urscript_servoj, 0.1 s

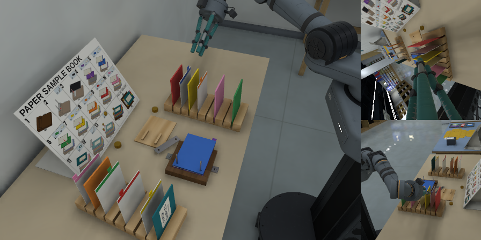R joints 30 23 71 40 -2 127 -109, 578 -269 207, 27 76 -59, 23 -65 -72, 23. Torso joints 851. Base. Camera 514 708 832, 9 -69 -72, -99 -13 0
servoj([0.5289, 0.4087, 1.2470, 0.7052, -0.0389, 2.2117, -1.9084])
rq_move(210)
set_torso([0.851])
set_base([0.000, 0.000, 0.0000])

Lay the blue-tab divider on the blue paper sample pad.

servoj([0.4978, 0.4230, 1.2992, 0.6521, -0.0191, 2.1596, -1.9326])
set_torso([0.850])
set_base([0.000, 0.000, -0.0001])
